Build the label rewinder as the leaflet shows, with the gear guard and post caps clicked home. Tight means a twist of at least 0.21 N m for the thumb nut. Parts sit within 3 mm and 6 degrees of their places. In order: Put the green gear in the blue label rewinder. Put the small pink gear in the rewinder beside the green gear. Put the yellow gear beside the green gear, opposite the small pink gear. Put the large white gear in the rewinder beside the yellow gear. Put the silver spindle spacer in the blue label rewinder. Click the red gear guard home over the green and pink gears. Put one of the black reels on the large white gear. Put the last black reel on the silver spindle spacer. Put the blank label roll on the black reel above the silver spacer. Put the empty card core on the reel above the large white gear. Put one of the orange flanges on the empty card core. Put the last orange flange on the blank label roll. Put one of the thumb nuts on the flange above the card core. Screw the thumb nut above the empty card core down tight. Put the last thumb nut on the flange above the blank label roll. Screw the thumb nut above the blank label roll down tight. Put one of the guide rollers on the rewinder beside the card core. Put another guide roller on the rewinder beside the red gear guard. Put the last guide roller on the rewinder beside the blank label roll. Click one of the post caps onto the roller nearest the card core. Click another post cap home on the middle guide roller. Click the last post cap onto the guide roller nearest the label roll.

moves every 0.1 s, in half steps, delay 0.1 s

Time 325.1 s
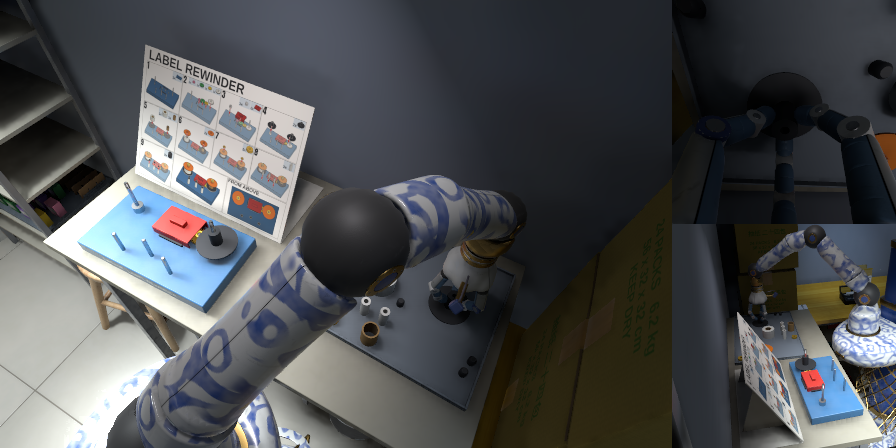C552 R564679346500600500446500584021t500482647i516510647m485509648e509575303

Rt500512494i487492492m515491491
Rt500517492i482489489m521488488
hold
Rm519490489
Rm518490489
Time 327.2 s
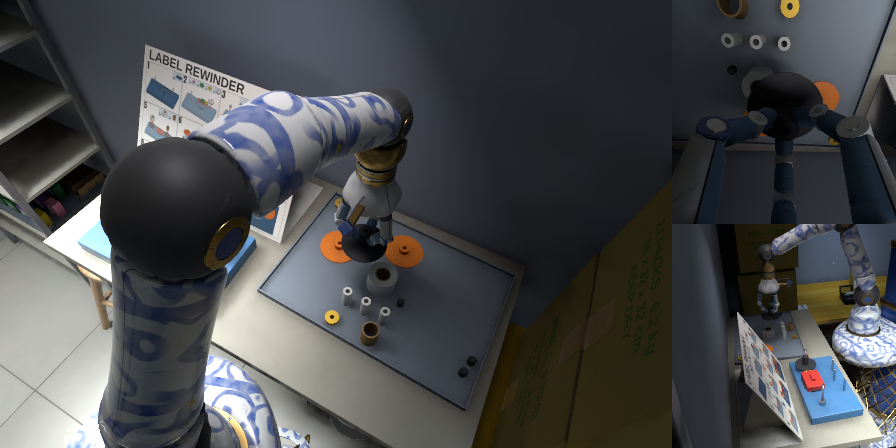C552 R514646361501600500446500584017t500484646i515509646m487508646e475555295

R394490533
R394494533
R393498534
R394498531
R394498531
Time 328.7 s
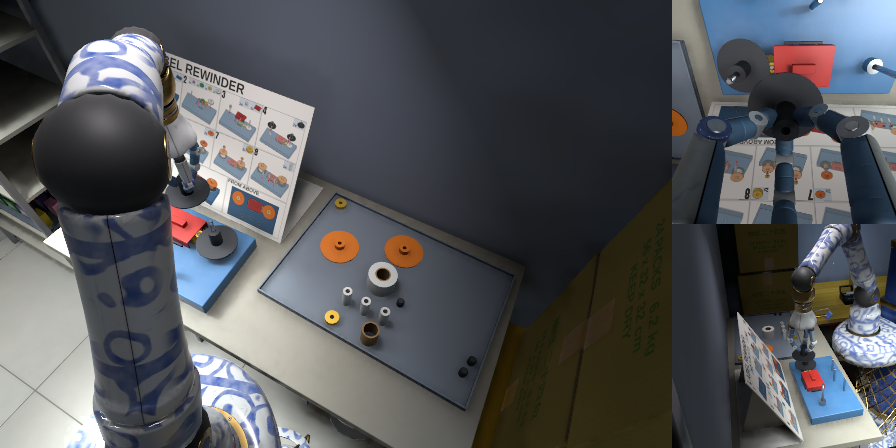C552 R429645386501600500445501584017t500484646i516509646m487508646e458560314

R396500532
R394502531
R405504528
R423508523
R448512516
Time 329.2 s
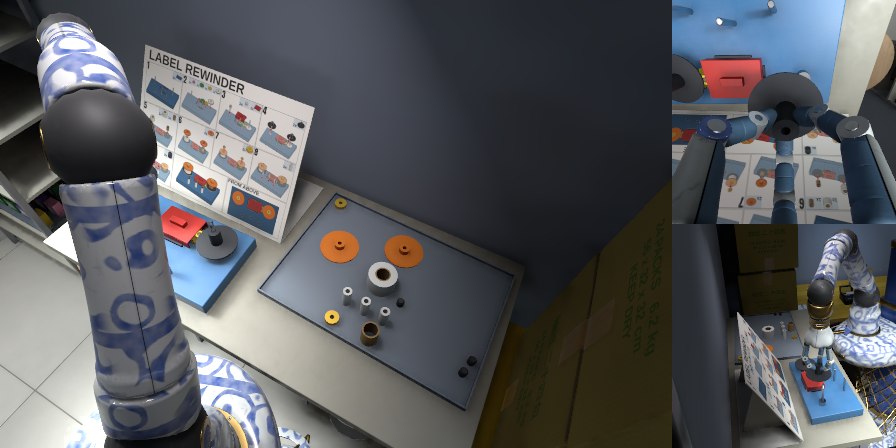C552 R404646394500600500445501584017t500484646i516509646m487508646e447569327

R471514508
R489510505t501518490i476486484m524488485
Rt501513493i481489489m518492490
R500500500
hold
hold
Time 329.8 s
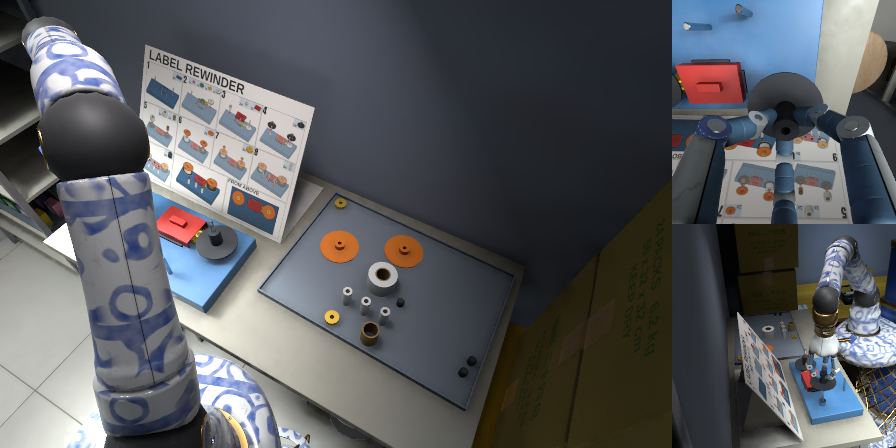C552 R400648395500600500445500584017t500484646i516509646m487508646e445571329

R502500499
R503504497
R503506497
R501510497
R502510499
R500510500
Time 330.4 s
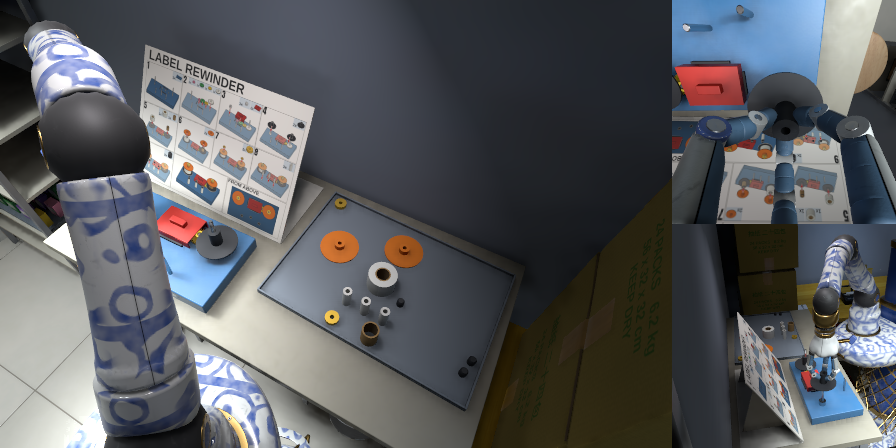C552 R400650395500600500445500584017t500484646i516509646m487508646e445571328

R500510500
R500512500
hold
hold
R500500500
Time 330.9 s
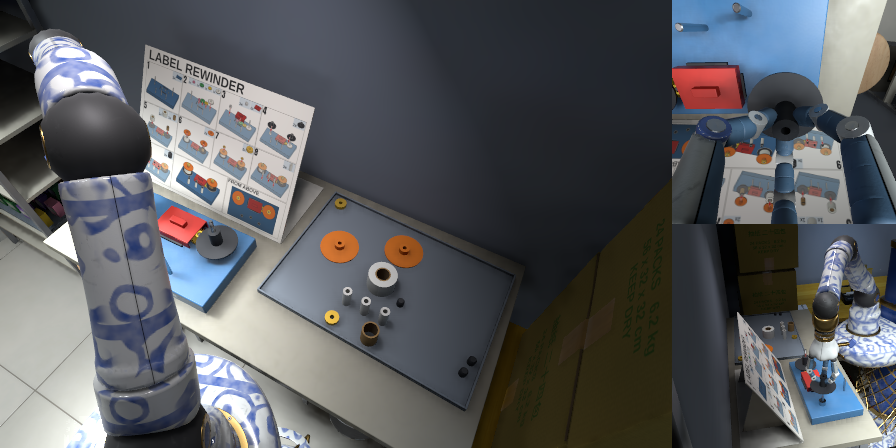C552 R400652395500600500445500584017t500484646i516509646m487508646e445571329

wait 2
R500504500
R500512500
R500522500
R500530500
R500538500
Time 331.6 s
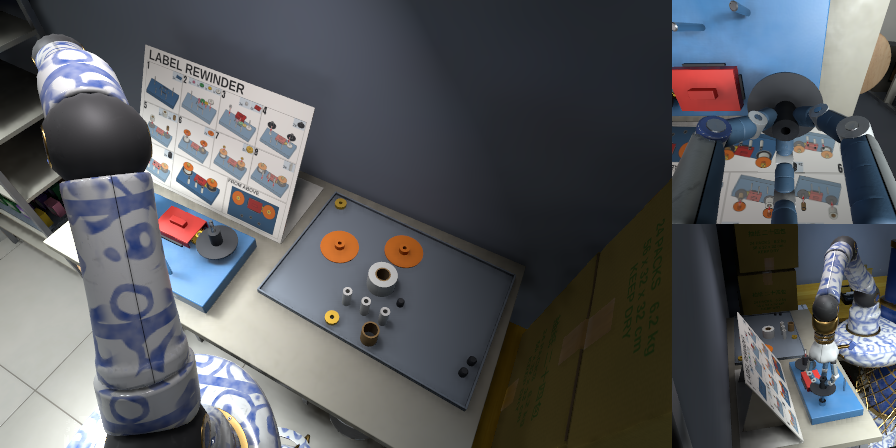C552 R400656395500600500445500584017t500484646i516509646m487508646e445572330

R500542500
R500540500
R502538499
R500530500
R500520500
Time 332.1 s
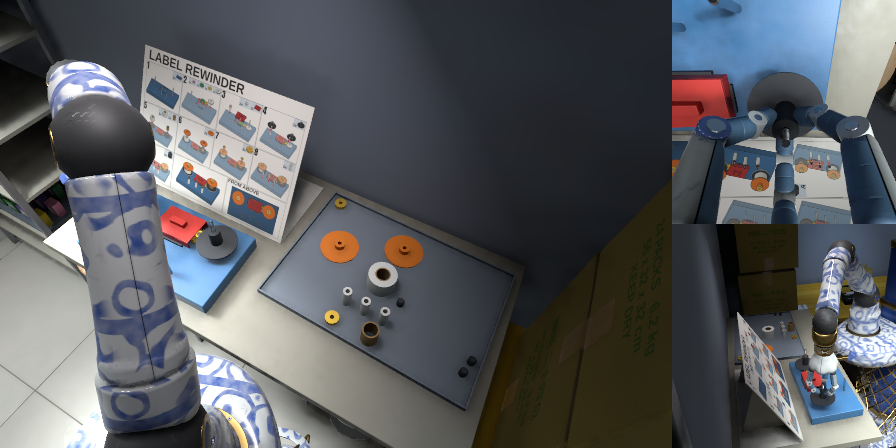C552 R400666395500600500445500584017t500484646i516509646m487508646e444575333

R500510500
R502504499
Rt501516492i478488486m521490488
Rt501517491i475487484m523489486
R500500500t501519489i473485481m525487483
Rt501519489
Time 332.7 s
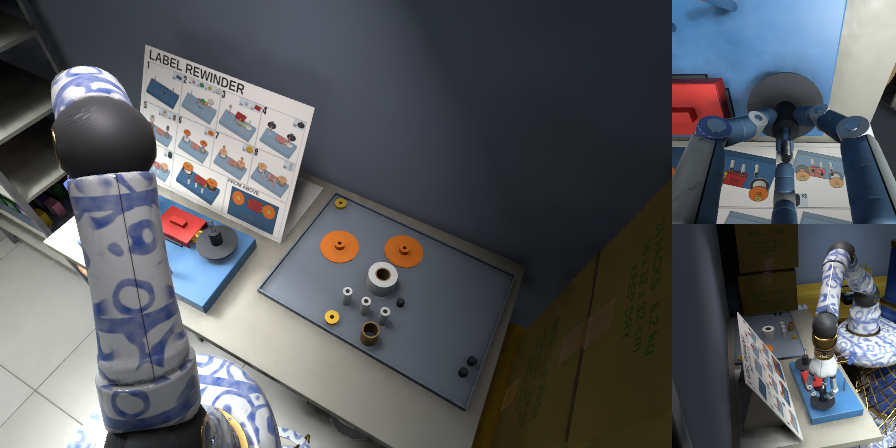C552 R400668395500600500445500584017t500484646i516509646m487508646e444575333

Rt501519490
Rt501519490i474486482
Rt501518490i475486483m524488484
Rt500509496i487493493m512494494
Rt500499500i500499500m501500500
Ri501500500m499500500
Rt500499500i501501500m499501500
Rt500498500i501501500m498501500
Rt500497500i502501500m498502500
Rt500496499i503502499m497502499
Rt500498500i502501500
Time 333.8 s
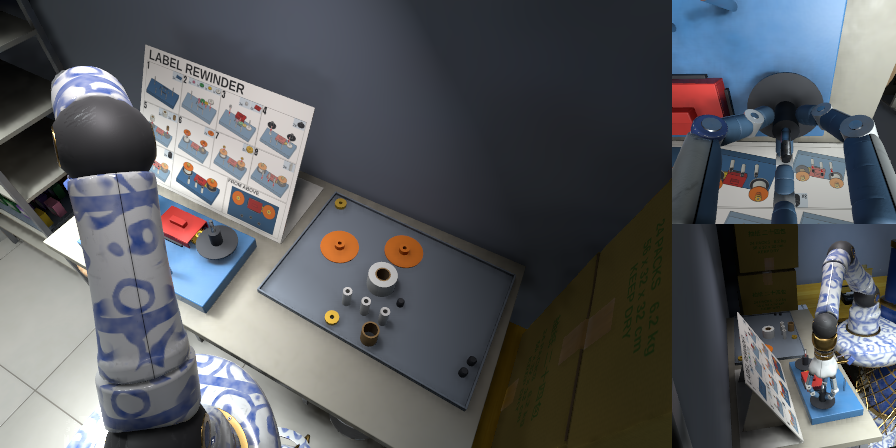C552 R400668395500600500445500584025t500480646i519511646m484510647e444575333

Rt500498500i501500500m497501500
Rm497501501
R500492500t500498501
R500480500
R502458499i500500501m499500500
R502436499
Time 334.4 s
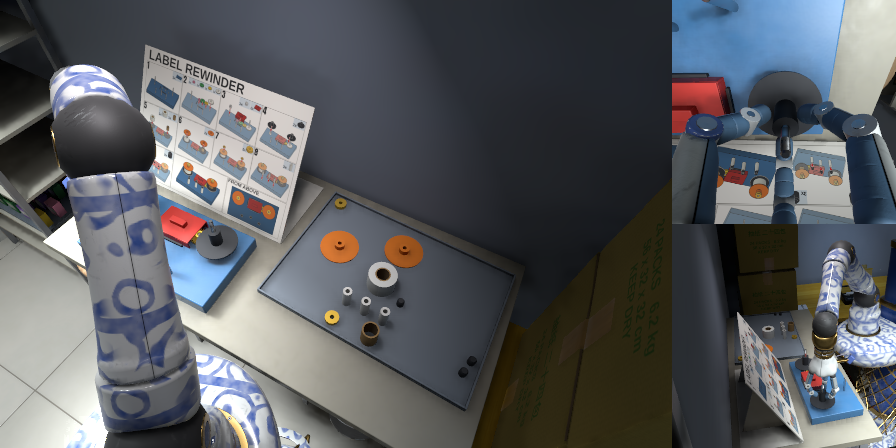C552 R400665395500600500445500584030t500477647i520511646m480512647e445574332

R513430494t500494500i505503501m494503500
R533436490t500488500i510506500m490506500
R562450482t500484500i514509500m486508500
R587464475t500486500i513508500m487507500
R600476469500502500500
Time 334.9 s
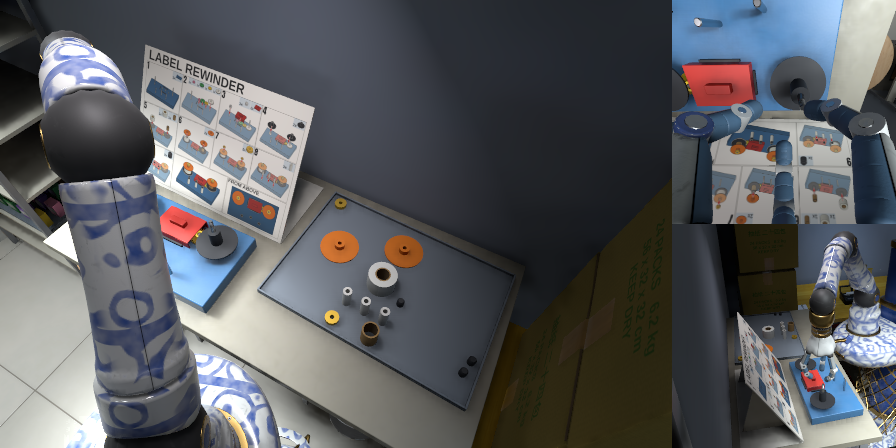C552 R409650392500600501445499584055t500463647i530518647m469518647e451565322

R606486469497504499500
R608492468497504499500
R608498468
R608498468499504498500
R608500468
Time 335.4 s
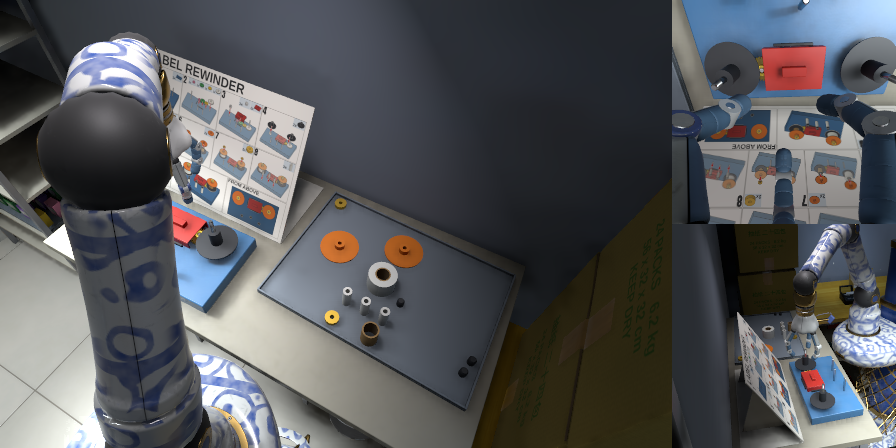C552 R437647384499600501447499585069t500458647i536521647m463521647e460557308

R606500469497504499500
R608500468
R608498468500504500500
R608500468
R606500469499504498500
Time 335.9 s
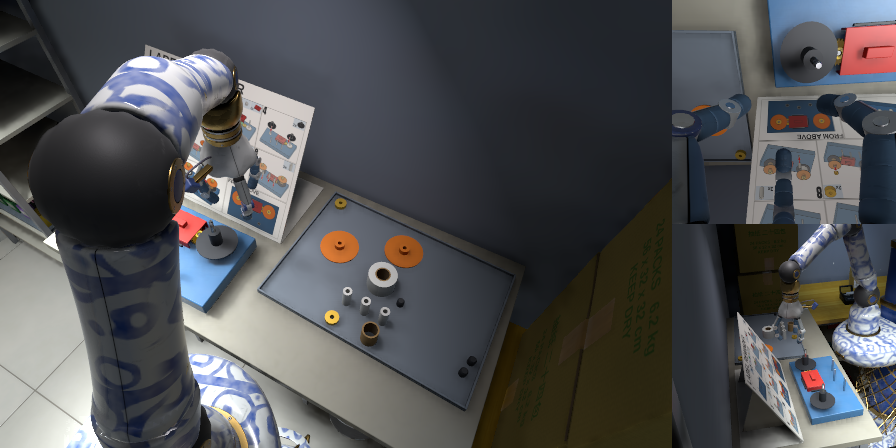C552 R466647375499600501450499587069t500457647i537521647m463521647e465554299

R606502469
R606504469499502498500
R608508468499504498500
R606512469
R606516469
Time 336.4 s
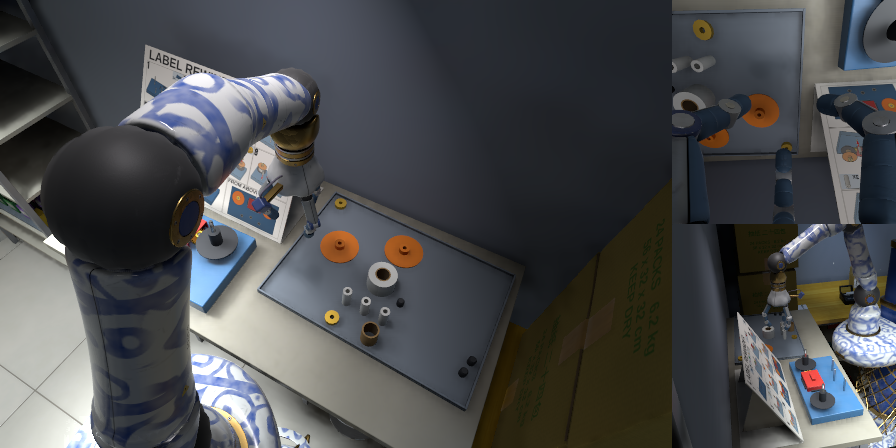C552 R494649367500600500453499588069t500457647i537521647m463521647e471554296

R605522469499502498500
R604530468499504498500
R596542471
R589554474500502500500e557522514
R572564479
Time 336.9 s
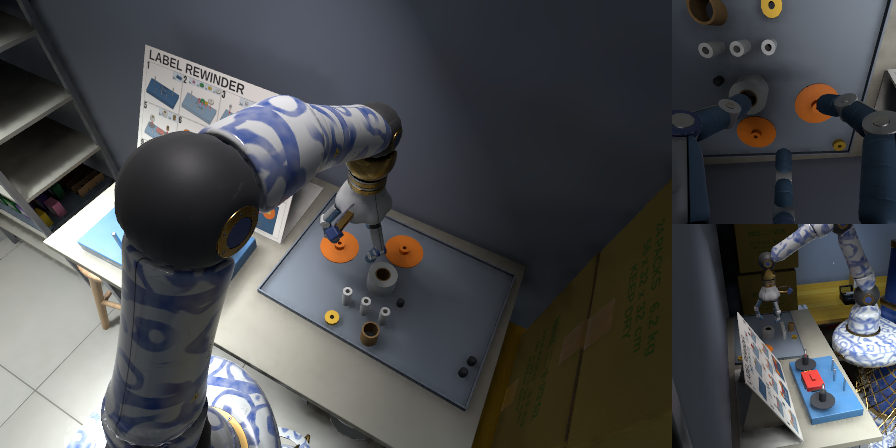C552 R521657359499600500454500589069t500457647i537521647m463521647e483558300

R548566485499502498500
R525556491
R510540498
R502520499
R498508501
